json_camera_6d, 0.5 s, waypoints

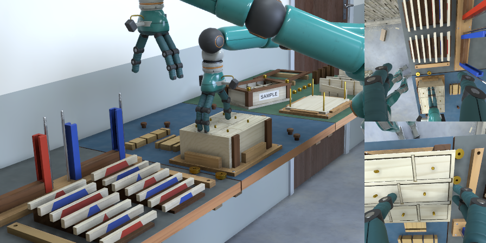R 97 -2 1746, 7 96 27, -59 26 -76, 113, tips 0 -67 145, 12 63 147, -12 63 147. L -66 -127 1470, 5 96 27, -70 -16 69, 126, tips 0 75 145, 12 -74 147, -12 -74 147. Base. Camera 598, -5 -96 -27
{"right": {"position": [0.097, -0.002, 1.746], "rotation": [0.803, 0.112, -0.585, -0.592, 0.259, -0.763], "gripper": 0.113, "thumb": [0.000, -0.067, 0.145], "index": [0.012, 0.063, 0.147], "middle": [-0.012, 0.063, 0.147]}, "left": {"position": [-0.066, -0.127, 1.470], "rotation": [-0.710, 0.218, -0.670, -0.703, -0.158, 0.693], "gripper": 0.126, "thumb": [0.000, 0.075, 0.145], "index": [0.012, -0.074, 0.147], "middle": [-0.012, -0.074, 0.147]}, "base": [0.000, 0.000, 0.000]}

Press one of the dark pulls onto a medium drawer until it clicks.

{"right": {"position": [0.096, -0.020, 1.741], "rotation": [0.803, 0.111, -0.585, -0.592, 0.259, -0.763], "gripper": 0.120, "thumb": [0.000, -0.070, 0.145], "index": [0.012, 0.068, 0.147], "middle": [-0.012, 0.068, 0.147]}, "left": {"position": [-0.066, -0.127, 1.470], "rotation": [-0.710, 0.218, -0.670, -0.703, -0.158, 0.693], "gripper": 0.126, "thumb": [0.000, 0.075, 0.145], "index": [0.012, -0.074, 0.147], "middle": [-0.012, -0.074, 0.147]}, "base": [0.000, 0.000, 0.000]}
